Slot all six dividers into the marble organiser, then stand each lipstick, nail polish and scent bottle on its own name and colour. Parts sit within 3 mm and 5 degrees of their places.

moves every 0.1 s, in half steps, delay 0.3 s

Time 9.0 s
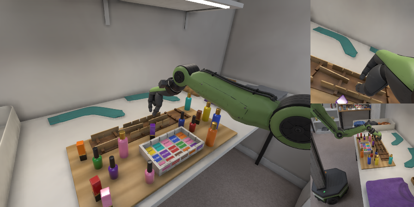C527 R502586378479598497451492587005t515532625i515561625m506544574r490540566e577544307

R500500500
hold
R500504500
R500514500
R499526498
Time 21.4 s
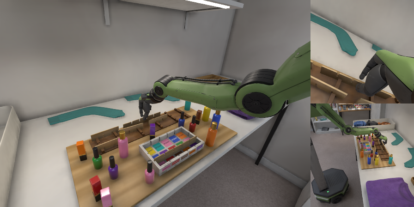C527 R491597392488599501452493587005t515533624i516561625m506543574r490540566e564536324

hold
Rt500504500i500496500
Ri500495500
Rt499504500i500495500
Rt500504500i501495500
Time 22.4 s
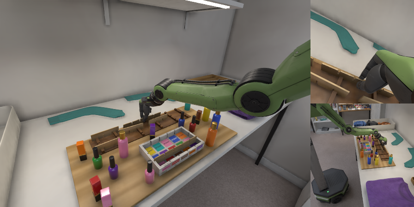C527 R491600392487599501451493587000t515539625i517554626m506543574r490540566e563536324

R506456499502502499500t501510496i502487496m500500497r500500497
R513444494501504502500t501511496m500500497
R529440490501508502500t501512496i502488496m500500497r500500497
R544442483502510503500m500500497r500500497
R559448478501514506500m500500497
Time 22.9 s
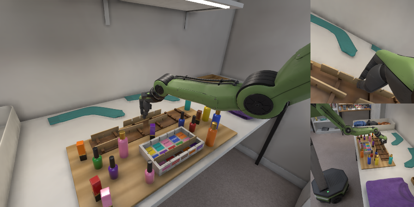C527 R491593392488599502452492587000t515539624i516553626m506543572r490540564e565537323

R572454473501518509500m500500497r500500497
R584460468502518508500
R592464463503516505500m500500497r500501497
R598472462503516505500
R600478461503514505500
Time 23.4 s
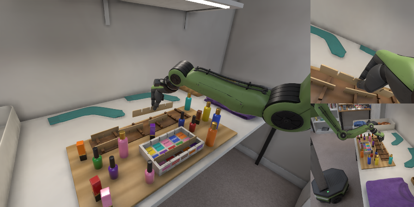C527 R506580387483598505464489592000t515539624i516552626m506543567r490540560e582543321

R603486461503512505500t502512496m500501498r500501498
R603490461502510503500
R605496460500512500500
R602502460498512497500
R597510463494512494500
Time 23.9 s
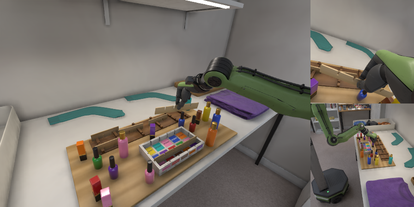C527 R534573376479597511477484596000t515539624i516552626m506544564r490542556e619541319

R588516468494512494500
R569518475495504496500
R545518482497494499500
R522512489
R509506495499498498500
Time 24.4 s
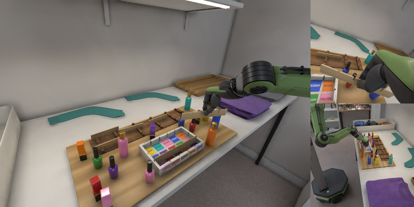C527 R556575368483598510485487598000t515539624i516552626m506544563r490542556e640528322

hold
hold
B500500501
B500500510
B500500526
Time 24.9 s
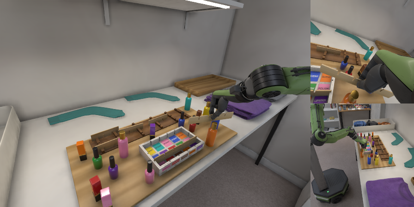C527 R560577366483598509482488598000t515539624i516552626m506544563r490542556e646521325

R497500499 B500500545
R495500499 B500500559
B500500567
R497500499 B500500568
B500500563
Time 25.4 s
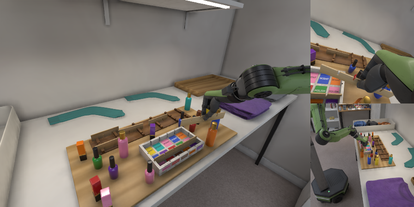C527 R546577363482598507472488595000t515539624i516552626m506544563r490542556e636521330

B500500551
B500500533
R503500501 B500500514
R505500501
hold
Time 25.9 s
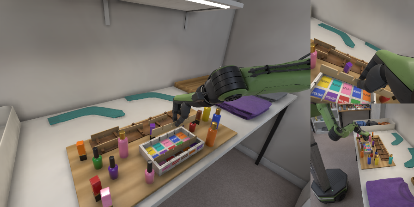C527 R521577352481598503453488588000t515539624i516552626m506544563r490542556e615522337

hold
hold
hold
R498514501499500498500
R497530502497500499500
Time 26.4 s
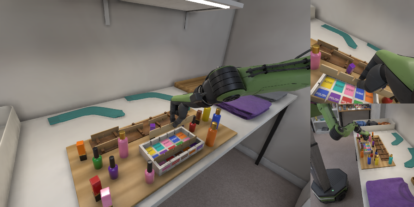C527 R521577352481598503453488588000t515539624i516552626m506544563r490542556e615521338

R497546502495500499500
R495554503493502497500
R497550502
R497538502496500498500
R498520501
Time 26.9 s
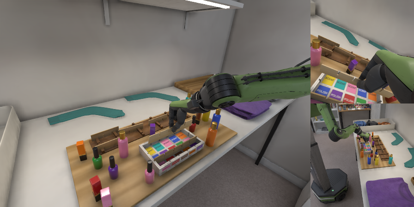C527 R520586352483598500453492588000t515539624i516552626m506544563r490542556e614528332

R500508500
R500506500
R500512500
R501510502
R504504502
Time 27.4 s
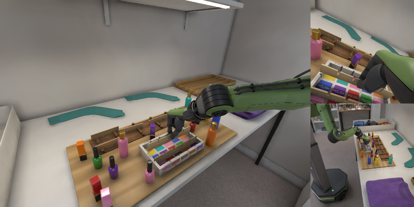C527 R520591352484599498453494588000t515539624i516552626m506544563r490542556e613531329

hold
R503498501500500500500
hold
hold
R500508500
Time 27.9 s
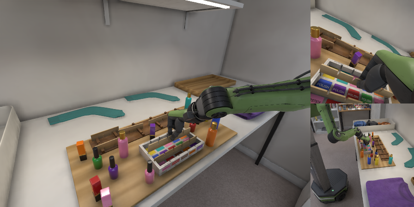C527 R520593353484599498453494588000t515539624i516552626m506544563r490542556e613532328

R500512500
R501512502499500498500
R501510502
R500512500500500496500
R499512498500500493500
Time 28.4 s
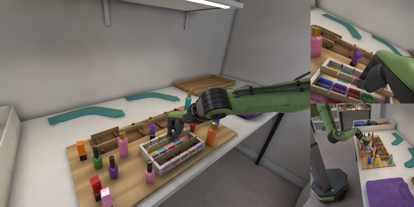C527 R520594352484599498453495588000t515539624i516552626m506544563r490542556e613532328

R499514498501500490500
R500516500500498493500
R500512500500498496500
hold
hold
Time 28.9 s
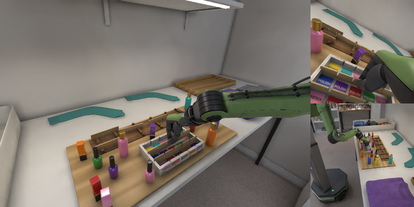C527 R520597352490599498452497588000t515539624i516552626m506544563r490542556e610536324

Rt501510497i501492497r500501500
Rt500503499i500497499
Rt500499500i500501500r500499500
Rt500498500i500502500r500499500
Rt500497500i500503500
Rt500496500i499504500
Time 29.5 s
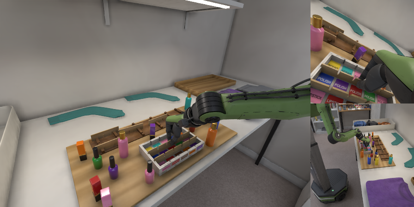C527 R520598352490600498452497588000t515539625i516553626m506544563r490543556e610536324

Rt500493500i499508500m500500502r500499504
Rt500496500i499506500m500499507r500499507
Rm500500506r500499508
Rm500500503r500499506
R500498500500502500500m500500502
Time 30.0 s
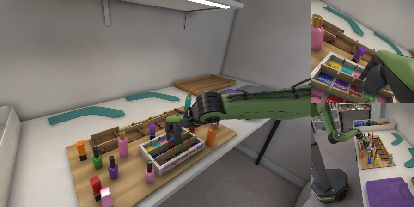C527 R520598352490600498452497588004t515533625i516559626m507544564r490541558e610536324

R500484500500506500500m500500502r500500502
R497468499500512500500
R491448501501518502500m500500502
R479438503502520503500m500500502
R452444510506504506500m500500502
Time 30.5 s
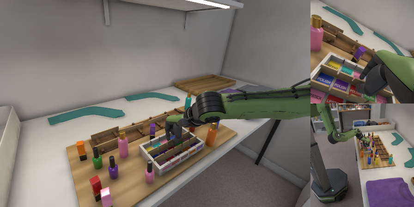C527 R520596352490600498454497589006t515532625i515562626m507544571r490540565e610536325

R425460515508488509500m500500502
R407480521505488509500
R400496523501494509500
R397508522497498507500
R397516522494498506500
